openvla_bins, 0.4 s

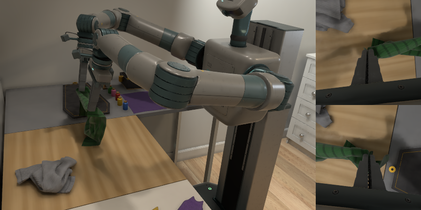R -315 -70 1228, -14 97 20, -42 -24 87, 3. L -238 7 1072, -29 83 48, -37 -56 74, 2. Base. Camera 1423, 6 -91 -42

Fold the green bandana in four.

169 155 162 134 131 118 0 170 155 162 132 135 119 0 128 128 128
